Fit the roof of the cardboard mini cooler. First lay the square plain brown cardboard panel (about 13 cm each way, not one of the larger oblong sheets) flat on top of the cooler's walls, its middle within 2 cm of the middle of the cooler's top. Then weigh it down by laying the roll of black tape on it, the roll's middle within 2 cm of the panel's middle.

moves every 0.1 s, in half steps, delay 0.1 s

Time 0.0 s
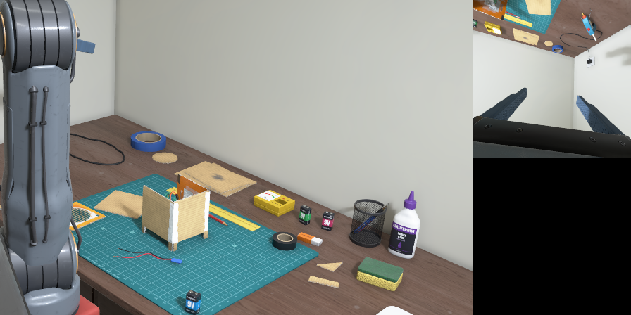C523 R408616687533533589407493537128e430570531

hold
R502508502498502502500
R509522504496506509500
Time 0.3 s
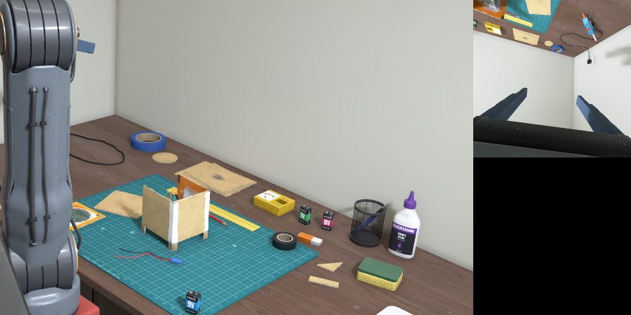C523 R408617687533534588408492538128e430570532

R517540511493512516500
R523556513488516521500
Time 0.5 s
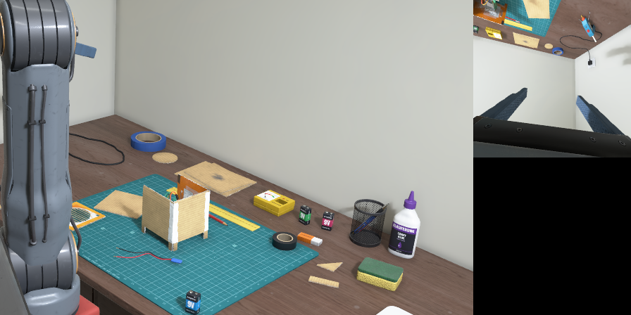C523 R411623688535540585411487543128e428570534

R526568515487518525500
R528570514487522527500
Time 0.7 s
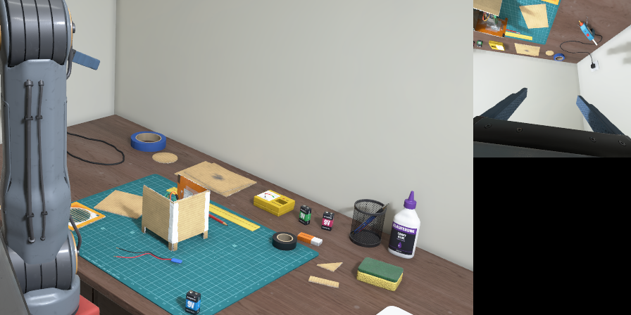C523 R413628689536545581415482549128e426570538

R526572517486522528500
R526572517486520528500
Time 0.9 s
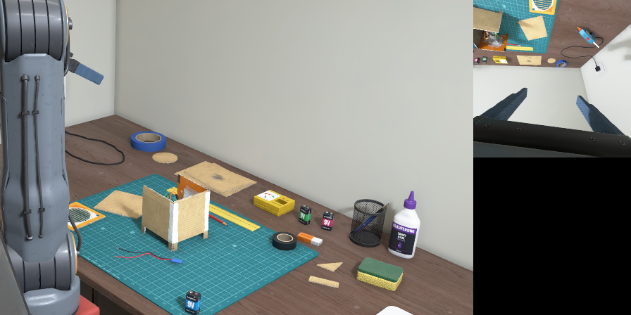C523 R416638692538556574423474559128e424569543

R526570515486520528500
R525570513486520528500
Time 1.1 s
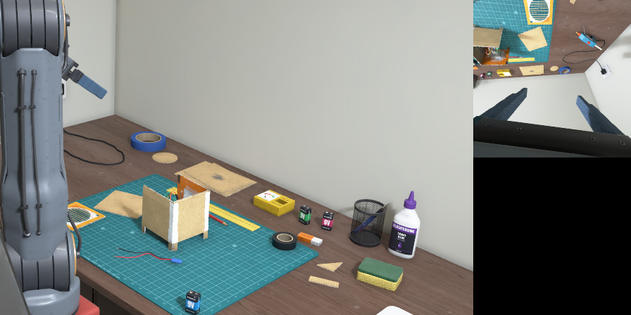C523 R419646693537564568431470566128e422569548

R526572515486520528500
R526572515486522528500
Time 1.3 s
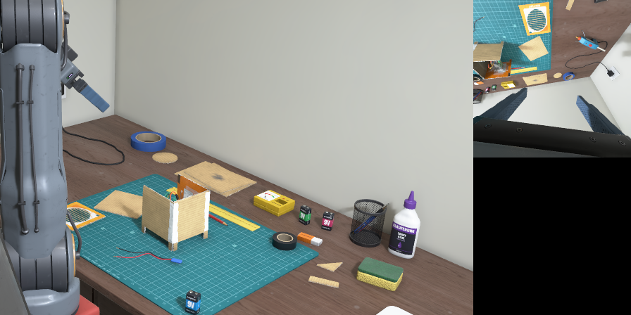C523 R421652694535569563438467571128e421570553

R524570515486522528500
R521570514486520528500
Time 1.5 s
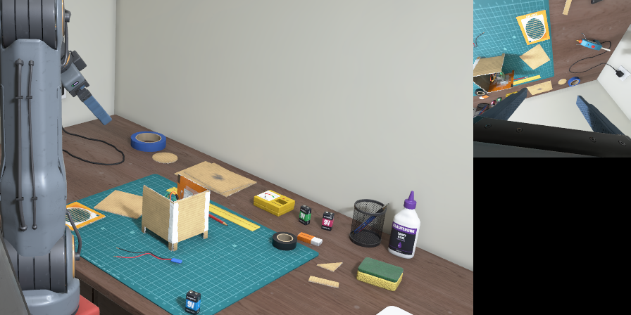C523 R424660696533576556448465578128e420571560

R521570514487520527500
R521570514487520527500
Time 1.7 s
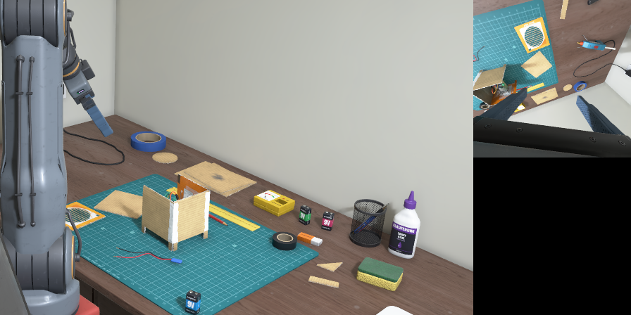C523 R427670698527584548461464585128e420572566

R521570514486520528500
R521570514486520528500
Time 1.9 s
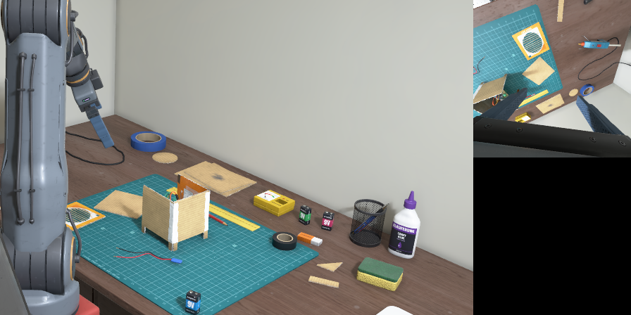C523 R429678700521589541472466590128e421573572

R521570514486520528500
R521568514487520527500
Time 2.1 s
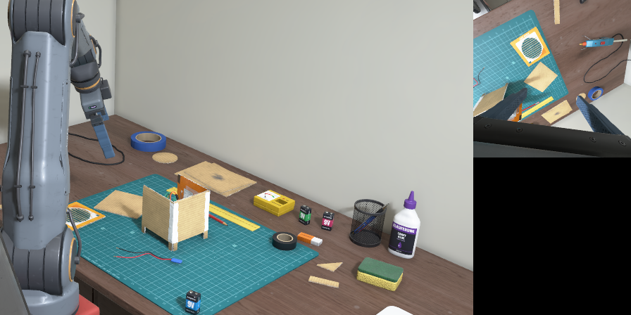C523 R431684701516592536480468592128e423575579

R519568512487520527500
R519570512486522528500
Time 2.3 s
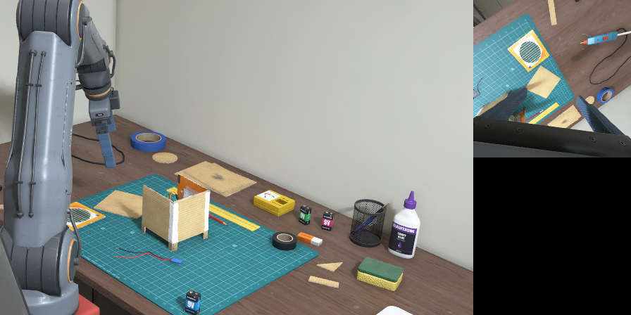C523 R434693703507596529494472596128e425578586

R519570514486520528500
R517568515487520527500
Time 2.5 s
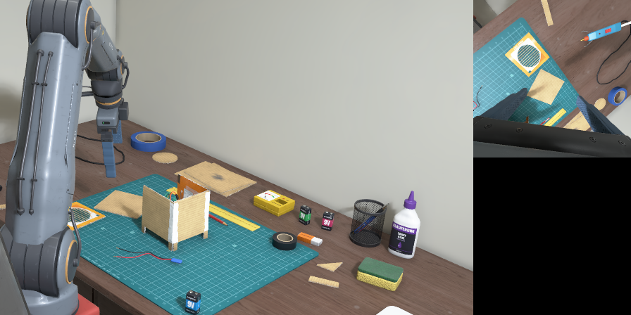C523 R435699704501597524502476597128e428582594

R517566513487520527500
R515568513487520527500
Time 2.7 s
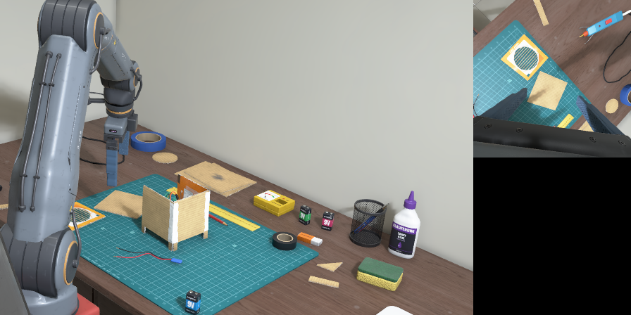C523 R437709706490598518514483598128e431586600

R515568511486522528500
R513566512487520527500
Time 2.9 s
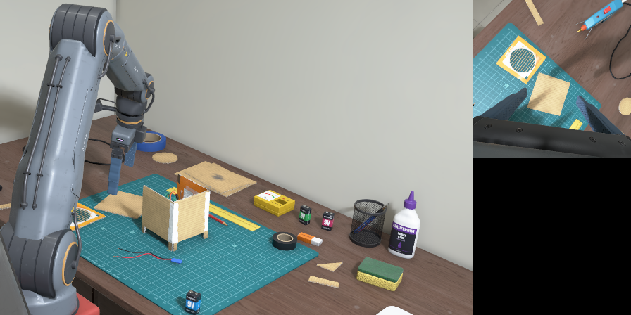C523 R439716707481597514524491597128e435591607

R510560510489518525500
R507548505492514520500
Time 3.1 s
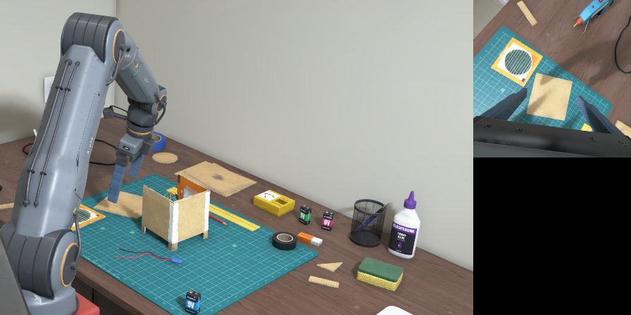C523 R440721708475596512529496596128e439596613

R502528502494508511500
R500514502497504505500
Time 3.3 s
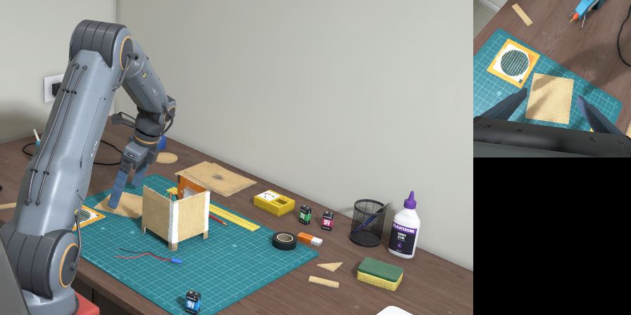C523 R440725708470595511533500595128e441599615

R500504500500502502500
hold
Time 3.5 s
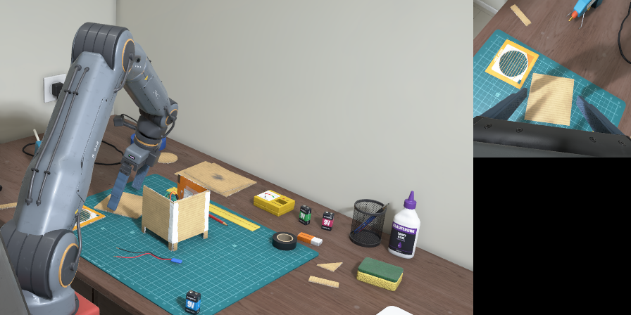C523 R440725708470595511534500594128e441599616

hold
R500500500
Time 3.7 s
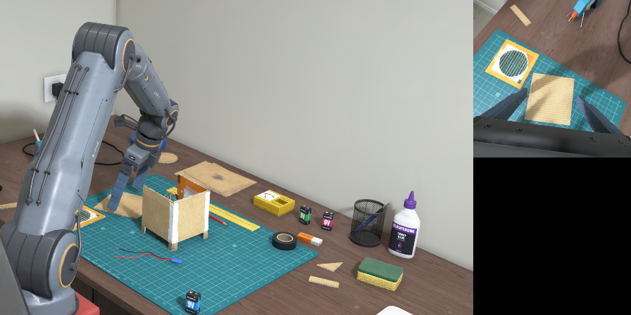C523 R440725708470595511534500594128e441599616

hold
R500504498
R499510496
R500514498
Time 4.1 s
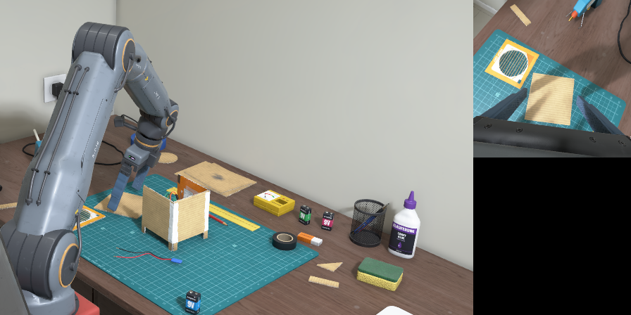C523 R440726708470595511534500594128e441600616

R500516500
R500512500
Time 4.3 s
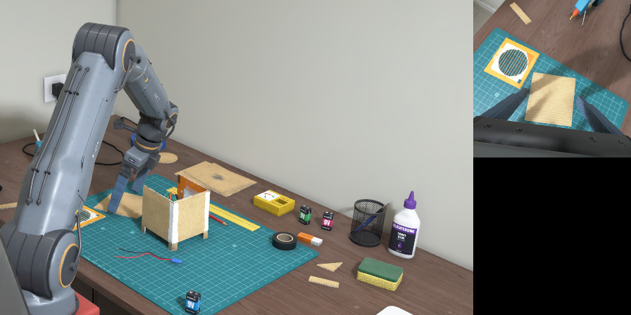C523 R440728708470595511534500594128e441600617

hold
hold
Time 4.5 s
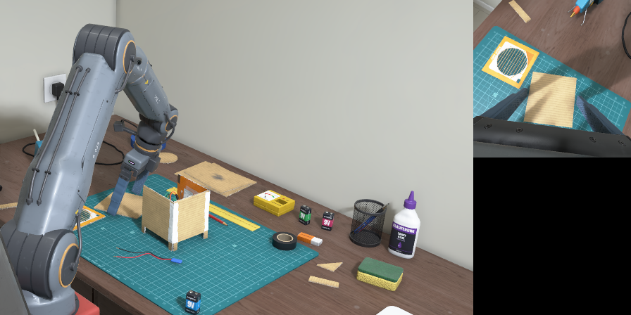C523 R440729708470595511534500594128e442601617

R500500500500500500489
hold
hold
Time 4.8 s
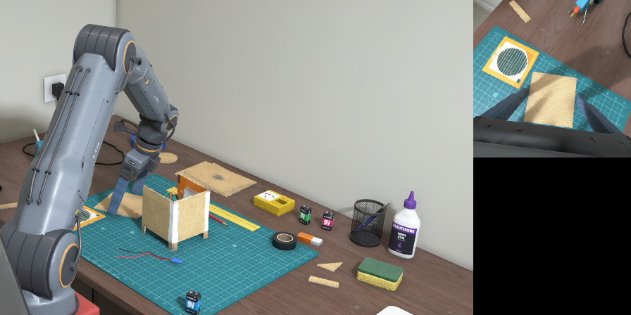C523 R440729708469595510534500594127e442601617

hold
hold
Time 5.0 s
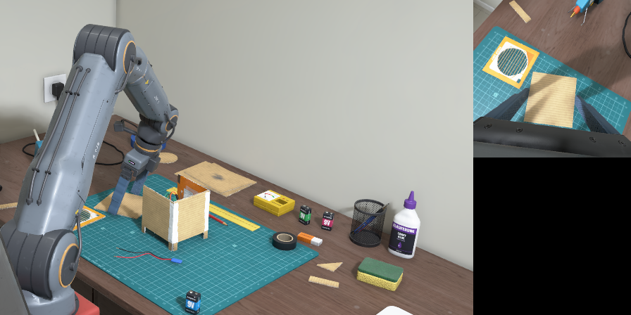C523 R440729708469595510533500594119e442601617

hold
R500496500500500500497
R500478500
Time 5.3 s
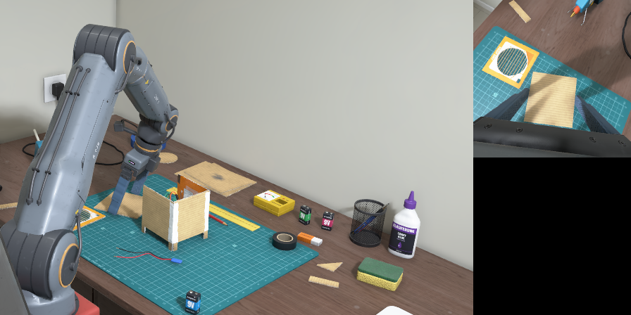C523 R440728708469595510533500594119e442601617

R500454500
R500424500
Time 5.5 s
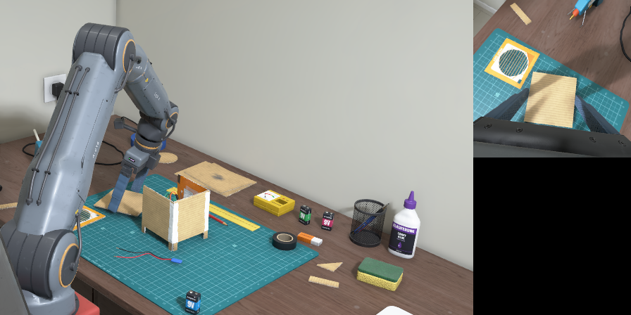C523 R440721708470595510533500594119e441599615

R500406500500502500500
R500404500500506500500
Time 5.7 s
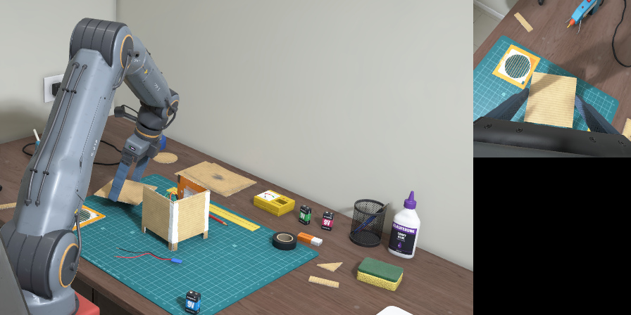C523 R440713708470595511534500594119e440595611

R500416500500512500500
R504438499500524500500
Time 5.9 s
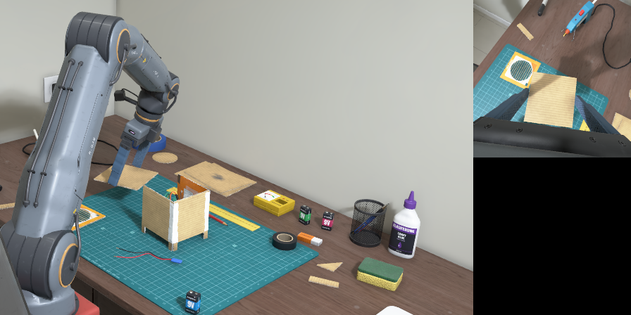C523 R440704708470595512538500592119e439591607

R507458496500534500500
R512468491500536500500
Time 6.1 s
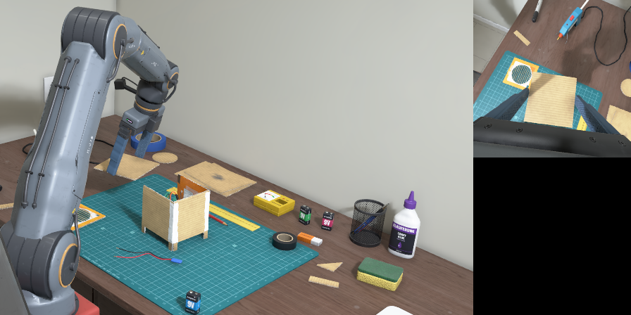C523 R441699708472595516550500587119e438588603

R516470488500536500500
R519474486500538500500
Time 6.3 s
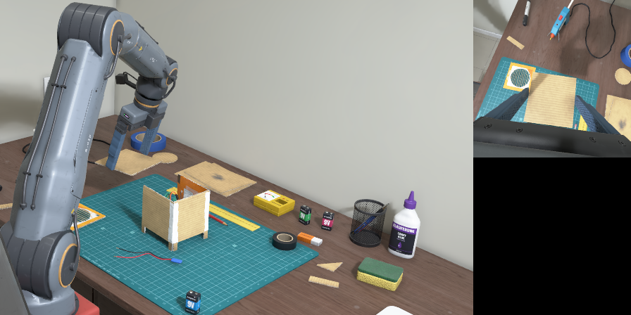C523 R443695706476595521565500576119e437586599

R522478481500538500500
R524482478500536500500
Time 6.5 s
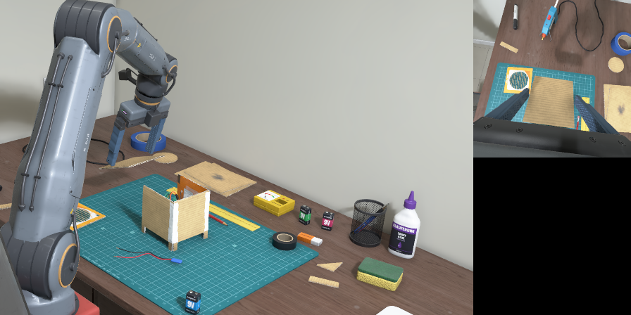C523 R446693704479595524575500566116e437583594

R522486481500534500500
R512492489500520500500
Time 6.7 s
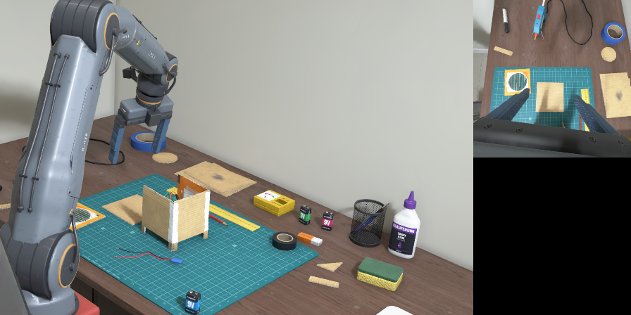C523 R447691702481595526581500558116e436581591

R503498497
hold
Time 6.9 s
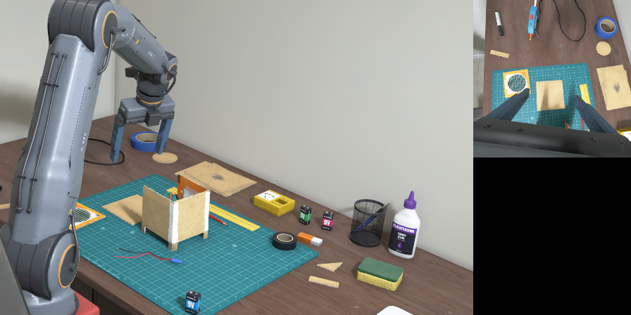C523 R448691702482595527583500556116e436581590

R500508500500498500512
R498526500498496498500
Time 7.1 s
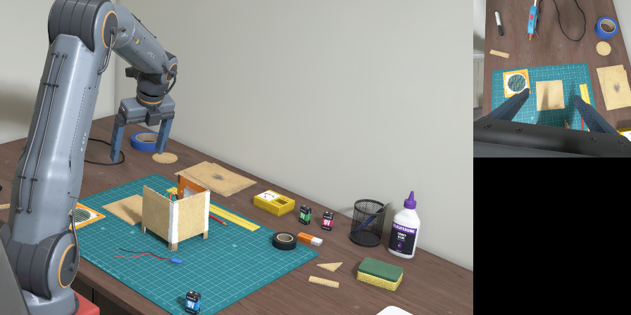C523 R448693702482595526582500557116e436581590

R497550503495492497500
R495576505492486493500
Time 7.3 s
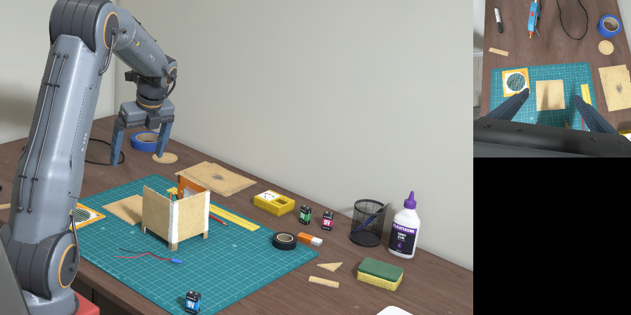C523 R447699702483596523580500560128e437583593

R495592503492482491500
R497598503492482491500
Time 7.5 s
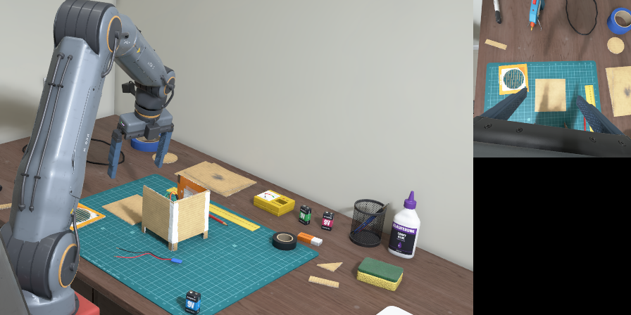C523 R447710702484597519575499566128e437586600

R498592500492484493500
R498576500493486495500
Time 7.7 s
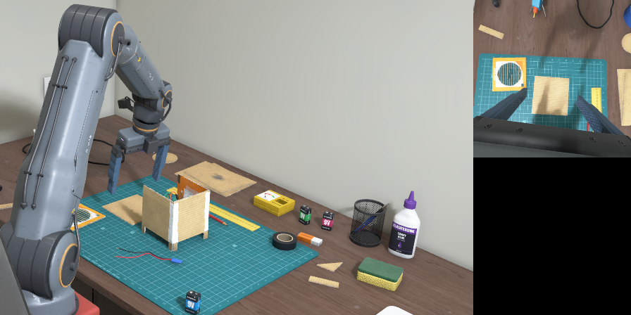C523 R447720702485598515571500570128e438590606

R500548500495492497500
R500524500498496498500
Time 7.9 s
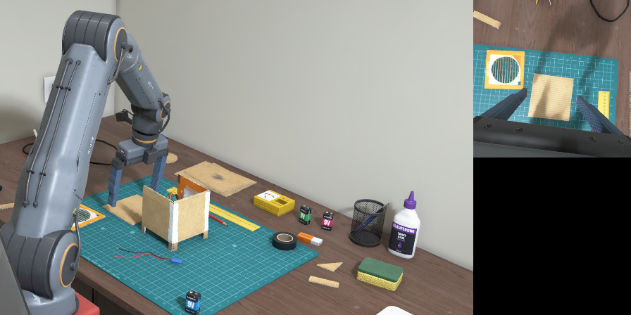C523 R447724703486598513570500572128e438593609

R500508500
hold
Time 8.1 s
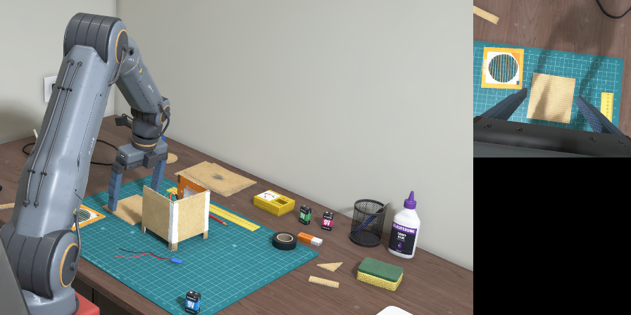C523 R447725703486598513569501572128e438594610

hold
hold
R500510500
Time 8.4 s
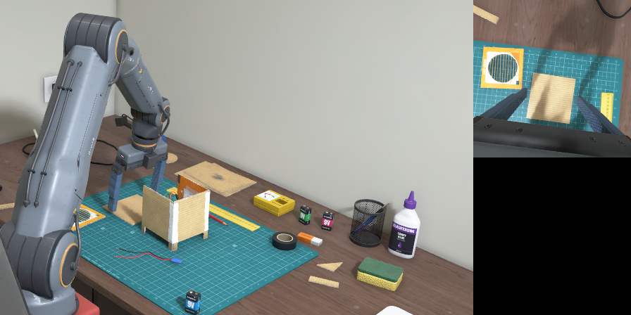C523 R447725703486598513569500572128e438594610

R502520498
R502522498
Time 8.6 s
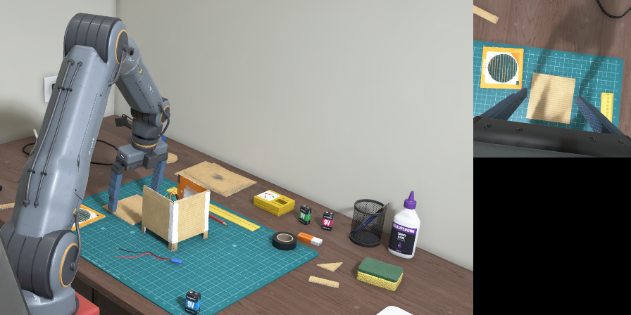C523 R447727702486598513569500572128e439595611

R500516500
R498510500
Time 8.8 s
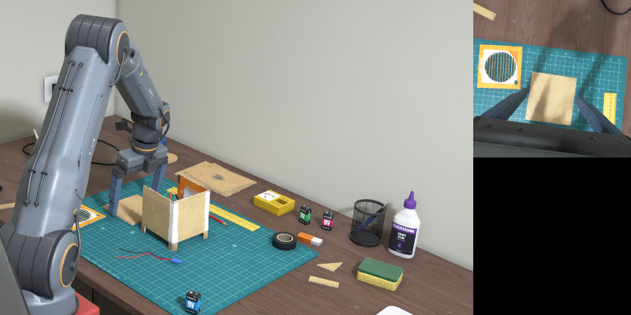C523 R447729702486598513569500572128e439595612

R500504500
hold
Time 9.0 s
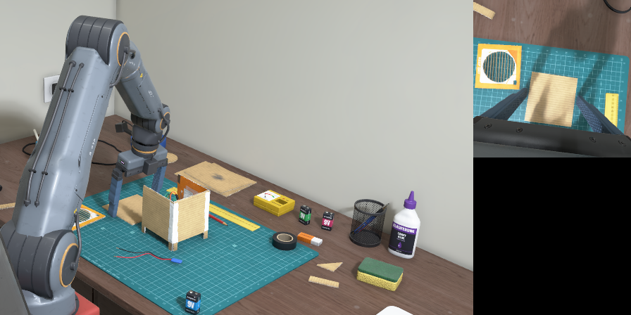C523 R447729702486598513569501572128e439595612

hold
R500502500502500498489
hold
R500504500500500500500
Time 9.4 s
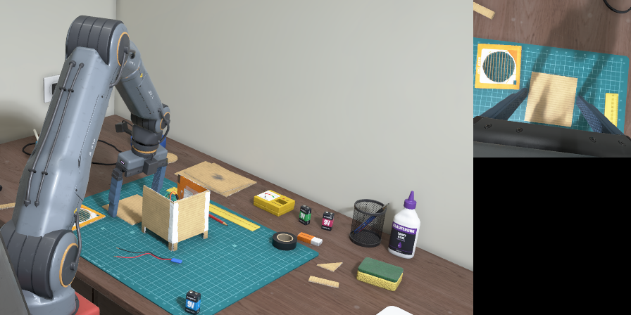C523 R447729702486598513569500572128e439595612

hold
hold
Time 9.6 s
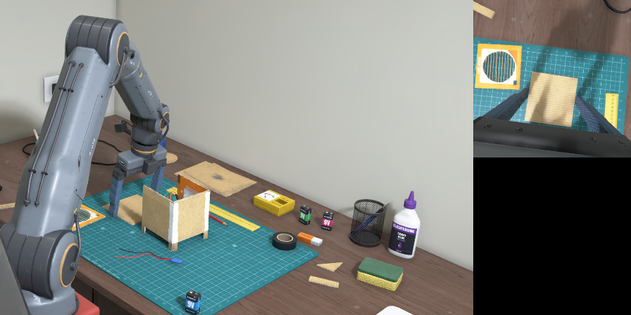C523 R447729702486598513569501572119e439595612

hold
R500494500502500500496
R500476500
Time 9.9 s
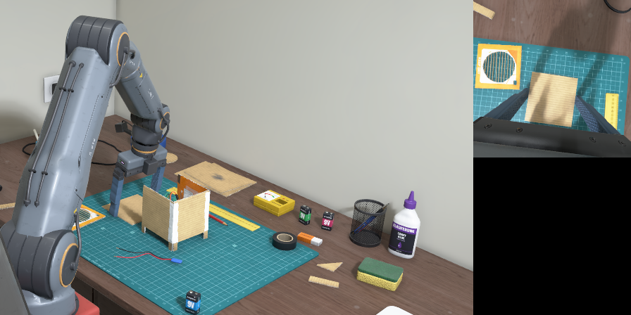C523 R447729702486598513569500572119e439595611

R500448500
R500424500
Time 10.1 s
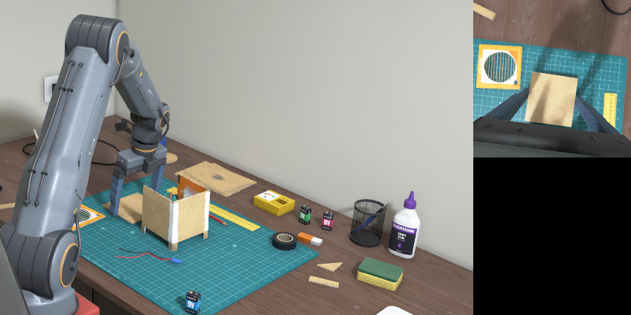C523 R447724702486598514569500572119e438593609

R500406500
R500402500
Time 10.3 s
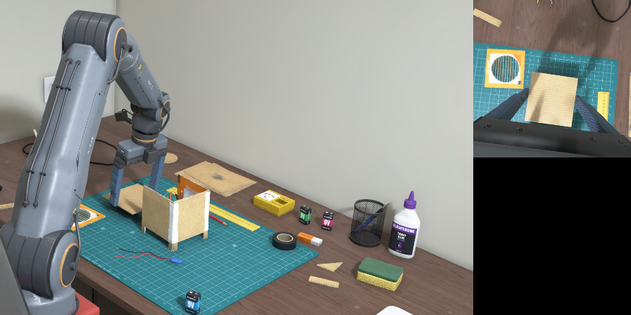C523 R447716702486598514569500572119e437590605

R505402495498500500500
R513404485
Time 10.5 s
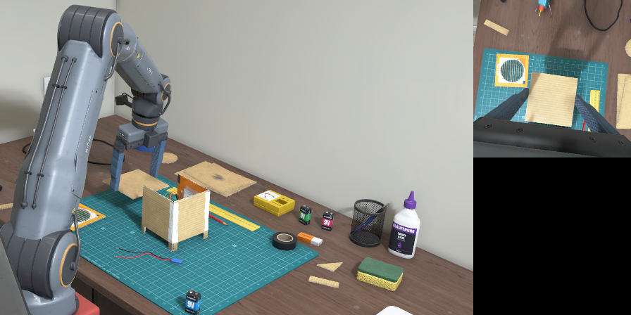C523 R447702702486598513569500572119e436587600

R529416471500502500500
R545434453
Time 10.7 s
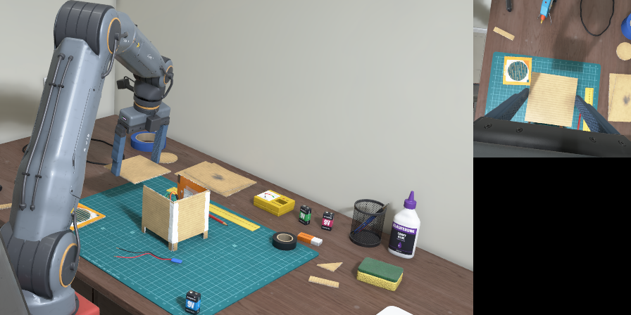C523 R450693699486598514570500572119e436583595

R561458440498502500500
R567484432
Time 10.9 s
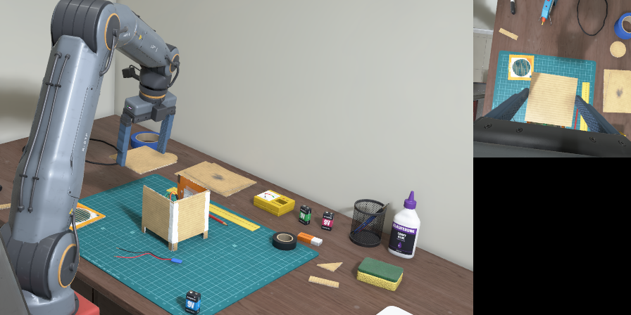C523 R456688692486598514570500571119e438580589

R569502430498502498500
R567514430500502498500
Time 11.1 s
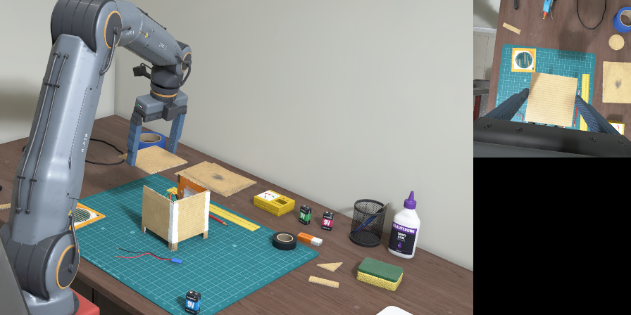C523 R464688685486598514571500571119e439579584

R560520438
R547520451
